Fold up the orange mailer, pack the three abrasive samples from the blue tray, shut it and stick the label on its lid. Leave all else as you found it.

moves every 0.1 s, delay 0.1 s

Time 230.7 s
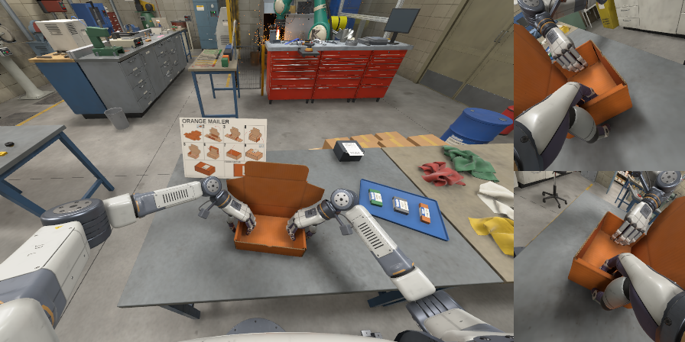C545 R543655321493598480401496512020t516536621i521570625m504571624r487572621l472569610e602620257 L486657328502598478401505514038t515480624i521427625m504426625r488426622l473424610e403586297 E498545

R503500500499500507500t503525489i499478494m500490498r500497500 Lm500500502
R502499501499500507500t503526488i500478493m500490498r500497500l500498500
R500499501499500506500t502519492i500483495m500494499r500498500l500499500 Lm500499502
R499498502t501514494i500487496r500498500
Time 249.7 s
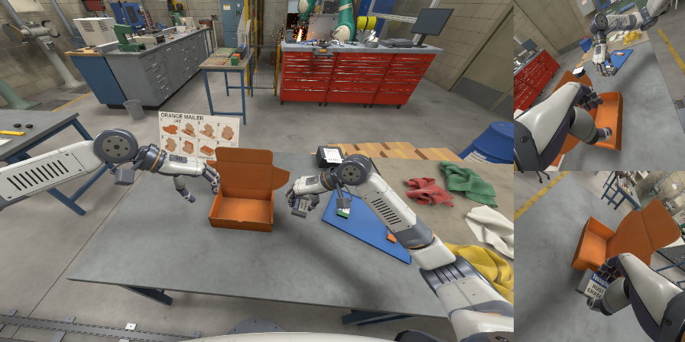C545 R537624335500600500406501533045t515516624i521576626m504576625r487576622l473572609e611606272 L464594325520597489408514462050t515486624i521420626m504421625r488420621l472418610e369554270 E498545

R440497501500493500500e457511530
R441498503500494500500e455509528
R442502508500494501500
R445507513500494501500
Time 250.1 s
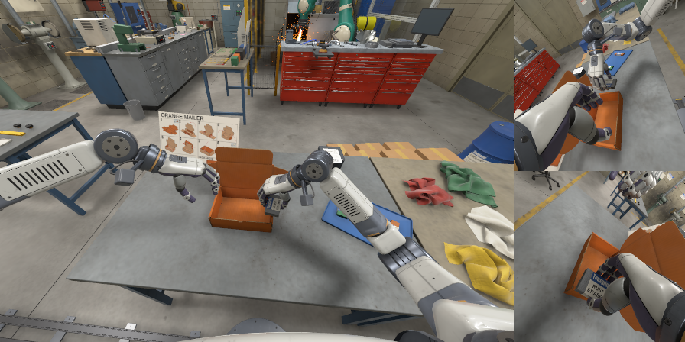C545 R513623336501600500403501524045t515516624i521576626m504576625r487576622l473572609e594610284 L464594325520597489408514462050t515486624i521420626m504421625r488420621l472418610e369554270 E498545

R446511518500494500500t499518497r501497499
R446512520501494500500
R446513521501494500500
R449515520501494501500
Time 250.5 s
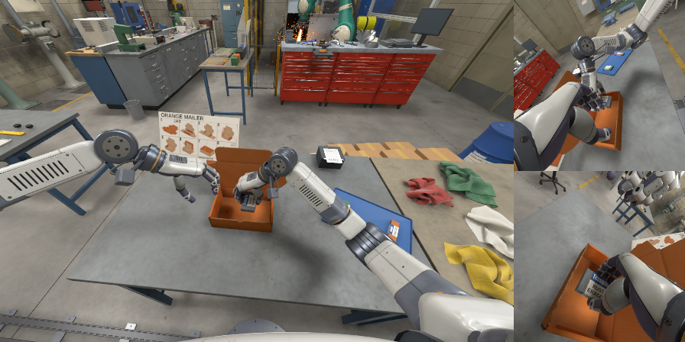C545 R495627342501600499401501517045t515516624i521575626m504576625r488576621l473572609e576610294 L464594325520597489408514462050t515486624i521420626m504421625r488420621l472418610e369554270 E498545

R462521515501496501500
R476527510501497501500
R490532505
R497533502
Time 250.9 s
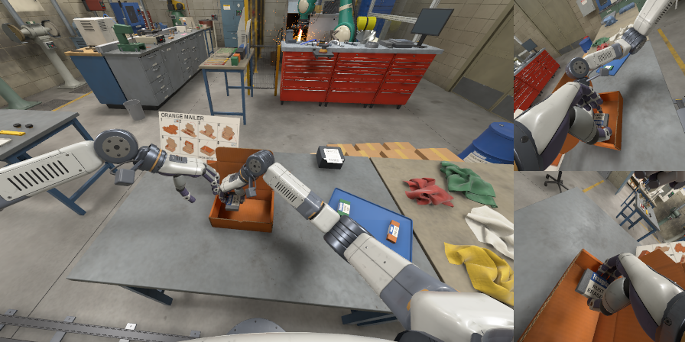C545 R478637349500600500401500510045t515516624i521575626m504576625r488576621l473572609e563609298 L464594325520597489408514462050t515486624i521420626m504421625r488420621l472418610e369554270 E498545

R500533500
R500531500
R500527500
R500523499
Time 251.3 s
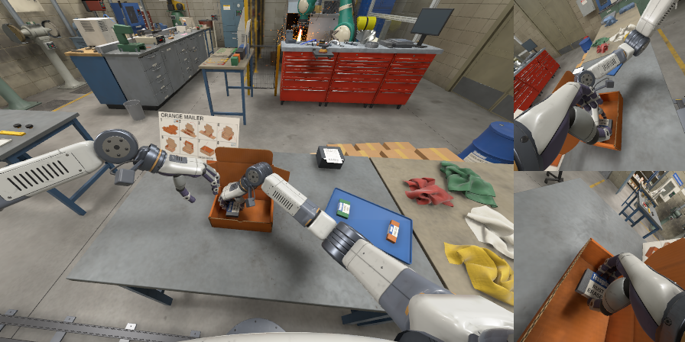C545 R477648349500600500400500510045t515516624i521575626m504576625r488576621l473572609e561612295 L464594325520597489408514462050t515486624i521420626m504421625r488420621l472418610e369554270 E498545

R501517500
R501513499
R500507500
hold
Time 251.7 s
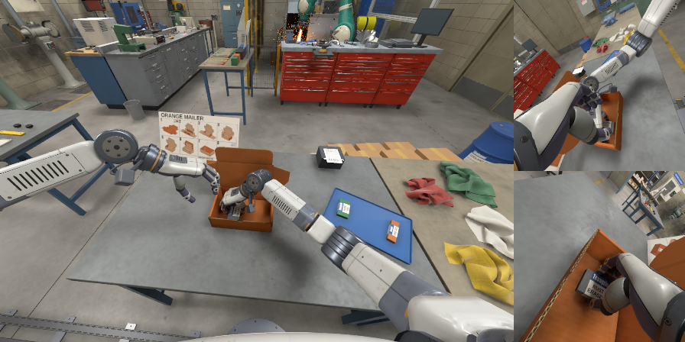C545 R478656349500600500401500510045t515516624i521575626m504576625r488576621l473572609e560614293 L464594325520597489408514462050t515486624i521420626m504421625r488420621l472418610e369554270 E498545

R500499500
hold
hold
R500500500t500509499i500495499m500497499r500499500
Rt499500500i500499500m500499500r500499500
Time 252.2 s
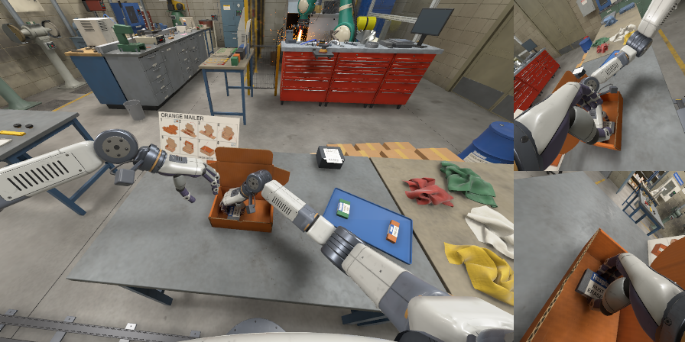C545 R478656349500600500401500510045t515516624i521575626m504576625r488576621l473572609e560614293 L464594325520597489408514462050t515486624i521420626m504421625r488420621l472418610e369554270 E498545

Rt500498500i500502500m500502500r500502500l500502500
Rt500496500i500504500m500504500r500504500l500505500
Rt500491500i500512500m500511500r500509500l500514500
Rt500490500m500510500r500510500l500513500
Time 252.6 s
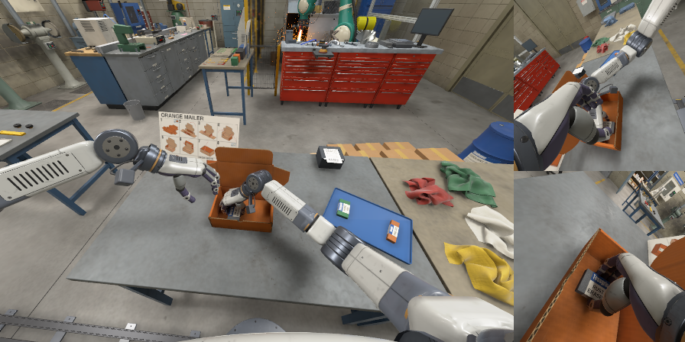C545 R478657349500600500401500510050t515513624i521577626m504578625r488578621l473574609e560614293 L464594325520597489408514462050t515486624i521420626m504421625r488420621l472418610e369554270 E498545

Rt500495500i500507500
hold
Rt500502500l500501500
Rl500502500
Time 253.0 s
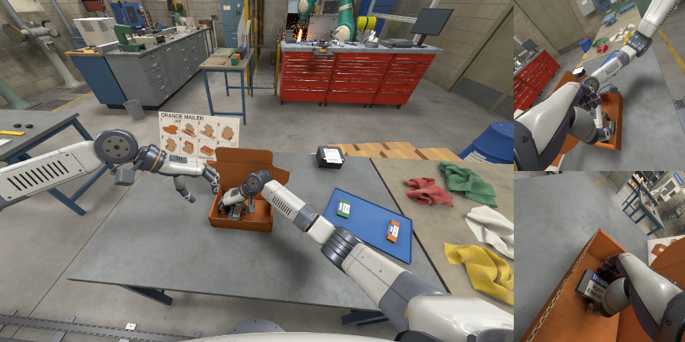C545 R478656349500600500401500510067t515505624i521587626m504587625r488587621l473587609e560614293 L464594325520597489408514462050t515486624i521420626m504421626r488420621l472418610e369554270 E498545

R500497500
R500491500l500502500
R500484500
R500480500
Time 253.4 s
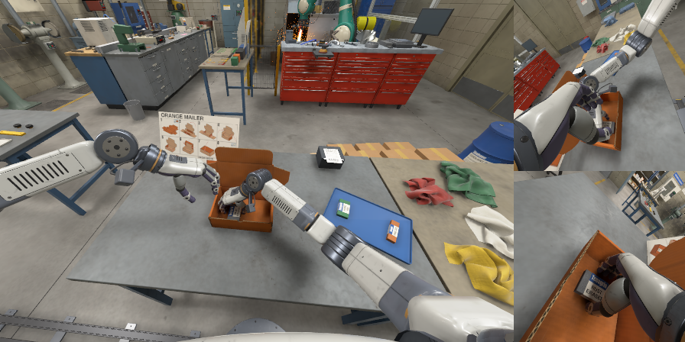C545 R478655349500600500400500510066t515506624i521587626m504588625r488588621l472589609e560614293 L464594325520597489408514462050t515486624i521420626m504421625r488420621l472418610e369554270 E498545

R500476500
R500471500
R500467500
R500467500
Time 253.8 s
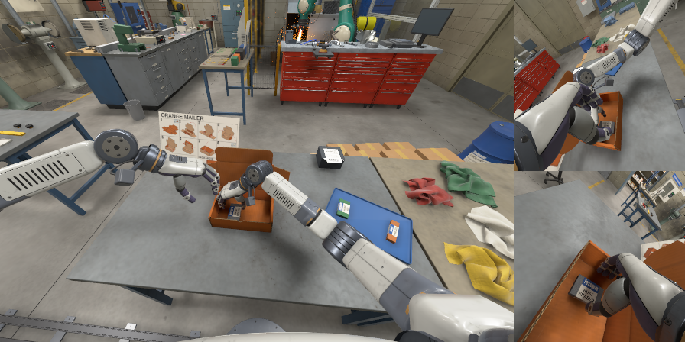C545 R478644349500600501401500510066t515506624i521587626m504588625r488588621l473588609e561611296 L464594325520597489408514462050t515486624i521420626m504421625r488420621l472418610e369554270 E498545

R500474500
R500485501
hold
R500500500
